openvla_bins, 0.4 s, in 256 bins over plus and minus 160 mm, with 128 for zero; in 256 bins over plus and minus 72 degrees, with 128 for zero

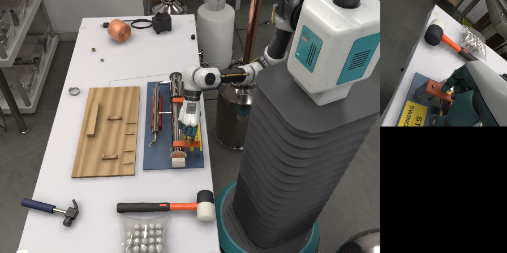R 14 24 1325, 0 65 76, -14 75 -65, 27, tips 15 15 125, 15 71 124, 7 43 74, -10 41 66, -21 39 60. Base. Camera 1870, 0 -66 -76

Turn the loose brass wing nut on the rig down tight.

110 134 122 128 128 128 81 128 128 128 128 132 129 128 128 128 128 128 128 128 128 128 128 128 128
